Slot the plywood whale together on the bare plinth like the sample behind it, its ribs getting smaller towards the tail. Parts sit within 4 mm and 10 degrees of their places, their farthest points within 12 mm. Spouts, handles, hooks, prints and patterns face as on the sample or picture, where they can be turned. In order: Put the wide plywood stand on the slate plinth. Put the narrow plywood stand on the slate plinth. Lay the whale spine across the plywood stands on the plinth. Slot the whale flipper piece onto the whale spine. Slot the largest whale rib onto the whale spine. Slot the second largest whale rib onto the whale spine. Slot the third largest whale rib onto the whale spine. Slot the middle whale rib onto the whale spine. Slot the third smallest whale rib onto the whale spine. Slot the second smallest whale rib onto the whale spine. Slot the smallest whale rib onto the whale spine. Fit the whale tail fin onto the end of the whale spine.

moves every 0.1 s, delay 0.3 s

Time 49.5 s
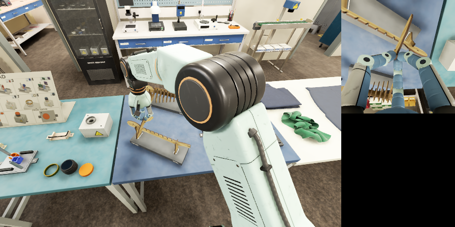C547 R465623359497600499410498543001t500487646i505503647m493503646e517535294

hold
hold
hold
R500503500501501500500t500508496i488493492m511494493
R500505500t500509496i487493492
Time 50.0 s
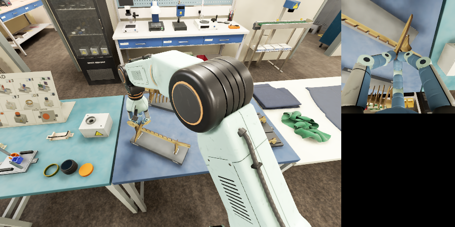C547 R463628359497600499409497542001t500487646i505503647m493503646e515537295

R500506500
R500505500i487493492m511494493
R500503500
hold
hold
R500503500500499499500t500516491i479488484m520489485
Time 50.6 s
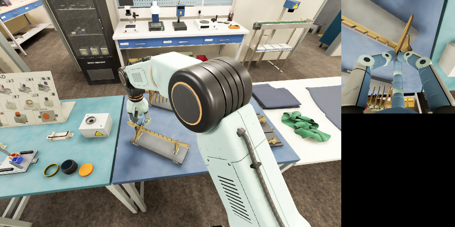C547 R463630359497600500410497543001t500488646i505503646m494503646e515537295

R500506500501499498500t500526483i469482470m530483472
R500509500t500528480i466480465m533482467
R499511500m531482469
R500511500
R500511500t500527482
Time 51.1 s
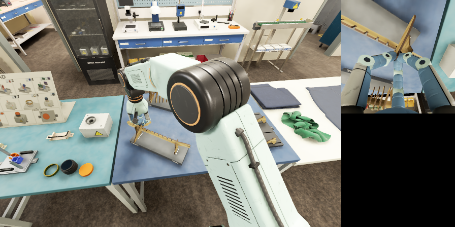C547 R463632359498600501409498542000t500489645i503503645m496503644e514538296

R500511500
R499511500
R499507500
hold
hold
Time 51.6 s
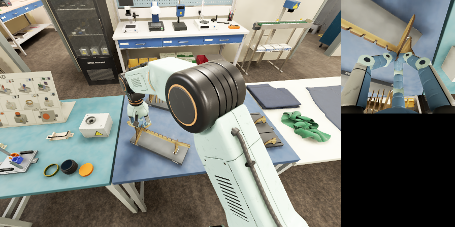C547 R463636359498600501409498542000t500489645i503503645m496503644e514539297

R500501500t500514492i482489486m517490487
R500500500t500499500i500499500m500499500
Rt500498500i502501500m498501500
R500499500t500497500i504502500m496502500
R501494500t500490500i515508500m488506501
